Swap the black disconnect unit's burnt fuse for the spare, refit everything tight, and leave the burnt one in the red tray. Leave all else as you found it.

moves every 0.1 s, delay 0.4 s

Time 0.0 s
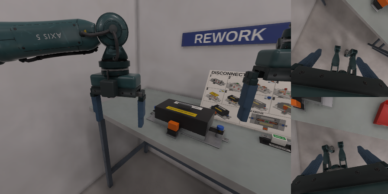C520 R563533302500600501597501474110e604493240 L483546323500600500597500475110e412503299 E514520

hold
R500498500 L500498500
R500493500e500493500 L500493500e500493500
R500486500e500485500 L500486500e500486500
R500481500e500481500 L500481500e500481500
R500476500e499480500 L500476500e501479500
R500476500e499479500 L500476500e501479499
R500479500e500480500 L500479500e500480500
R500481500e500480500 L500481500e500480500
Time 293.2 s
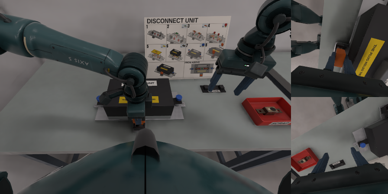C550 R563575318500600500402500522070e623521272 L494600305501600500499500600025e421523310 E500550

hold
L499503500
L499506500
L499507499
L499506500
L500505500
L500504500
hold
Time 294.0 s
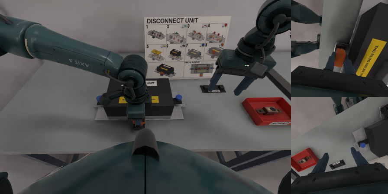C550 R563575318500600500402500522070e623521272 L494602305501600500499500600025e421525310 E500550

hold
hold
L500503500
L500507500
L500508500
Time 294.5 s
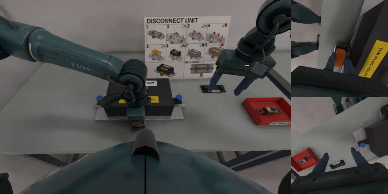C550 R563575318500600500402500522070e623521272 L494604305501600500499500600025e421526310 E500550

L500507500
L500506500
L500507500
L500507500
R500500500 L499506500500500500500
L499504500
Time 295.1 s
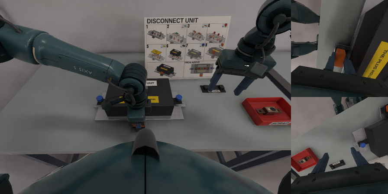C550 R563575318500600500402500522070e623521272 L494606305501600500499500600025e421527310 E500550

L499501500
L499499500
L500496500
hold
hold
hold
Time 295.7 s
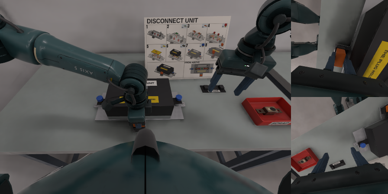C550 R563575318500600500402500522070e623521272 L494607305501600500499500600025e422527311 E500550

L499497500
L499499500500500500510
L499499500500500500509
hold
L500500500
L500499500
L500491500
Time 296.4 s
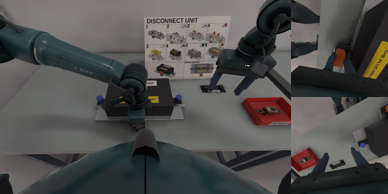C550 R563575318500600500402500522070e623521272 L494606305501600500499500600034e422527311 E500550

L500481500
L500472500
L497469500500500500536e494481494
L486472502
L473478504
L458482506
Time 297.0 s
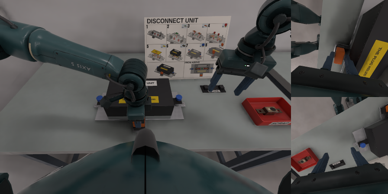C550 R563575318500600500402500522070e623521272 L494600305501600500499500600034e420523309 E500550

L449484507
L445484508
L445485507499501501500
L446485507e460502462
L446486508e463504460
